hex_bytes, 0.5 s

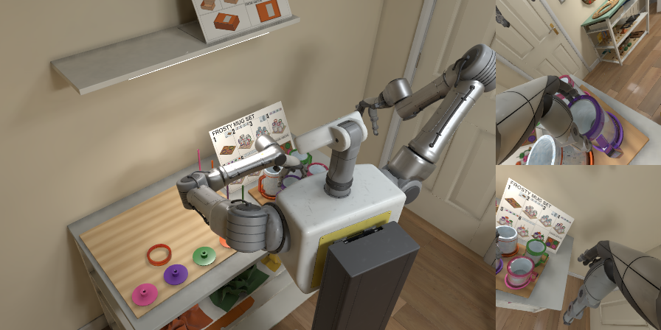R 471 934 1363, 0 100 0, -42 0 91, 104, tips 9 -10 133, 25 112 135, 7 113 135, -11 113 131. L 190 1159 1266, 1 100 0, -94 1 -34, 86, tips 10 1 134, 26 -102 136, 7 -102 135, -11 -46 60. Base. Camera 1320, 0 64 76, 100 -1 0

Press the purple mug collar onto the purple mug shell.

8057FB7FC8008008000008008008008008008008008008008008008008058037FD8008008001187EE8557FF80B7A47FF7FF78C80280080B818800800800
